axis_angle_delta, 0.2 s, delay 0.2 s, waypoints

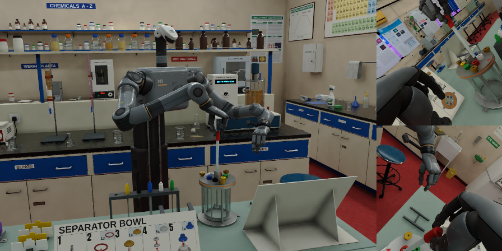R 560 -52 401, 0 -1 -100, 48 88 -1, 4, tips 15 32 123, 25 60 124, 6 45 63, -14 43 56. L 591 185 280, 17 -30 -94, -47 81 -35, 19, tips 16 -22 123, 26 -71 125, 6 -44 74, -13 -41 66. Base. Camera 1610 -1080 730, -76 62 -20, 63 77 -2

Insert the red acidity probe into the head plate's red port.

right position: 0.0 0.1 -0.6; rotation: 0.59 -0.79 0.14 0.5; gripper: 0.0; thumb: 0.7 1.9 -0.6; index: -0.2 -1.9 -0.8; middle: 0.0 -0.1 0.0; ring: 0.0 0.0 0.0
left position: -0.1 -0.1 0.1; thumb: 0.0 0.0 0.0; index: 0.0 0.0 0.0; middle: 0.0 0.0 -0.1; ring: 0.0 0.0 0.0
base: 0.0 0.0 0.0
